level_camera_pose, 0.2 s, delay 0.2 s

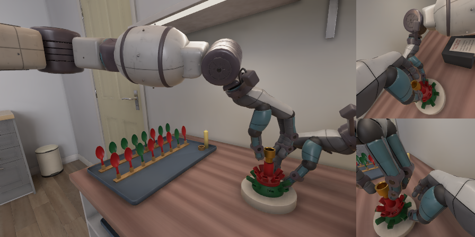R 276 281 439, -57 82 -6, -9 1 100, 40, tips 22 28 153, 34 88 154, 9 89 154. L 217 193 405, 0 100 -1, -97 0 -23, 35, tips 21 -30 154, 33 -86 154, 9 -85 155. Base. Camera 323, -2 23 97, 100 7 0
R569570360443582494491501600040t500500500i500500500m500500500 L554548351500600499403500477035t500500500i500500500m500500500 B500500500

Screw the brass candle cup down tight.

R569573360443582495491500600044t492496500 L555548352500600500439500420035
